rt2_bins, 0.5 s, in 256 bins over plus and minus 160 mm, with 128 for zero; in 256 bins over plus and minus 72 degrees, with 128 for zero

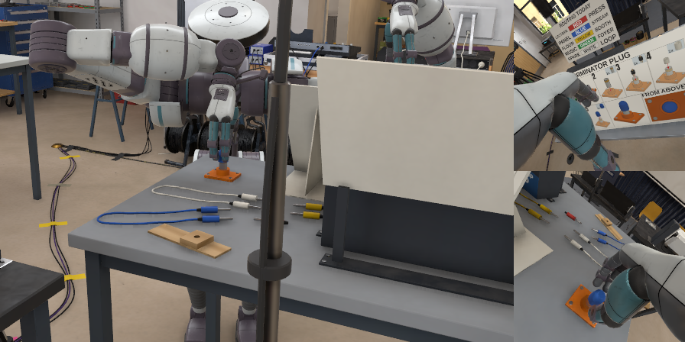R 564 9 70, -1 0 -100, 98 -21 -1, 36, tips 21 30 154, 34 86 154, 9 86 154. L 499 448 288, 1 0 -100, -100 0 -1, 119, tips 22 14 152, 30 -130 154, 6 -130 154. Base. Camera 2045 73 515, -95 2 -32, 1 100 3

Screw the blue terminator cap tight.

0 128 128 128 129 127 215 178 128 129 127 128 128 128 129 129 128 128 128 128 128 128 128 0 128 128 128 128 128 128 128 128 128 128 128 128
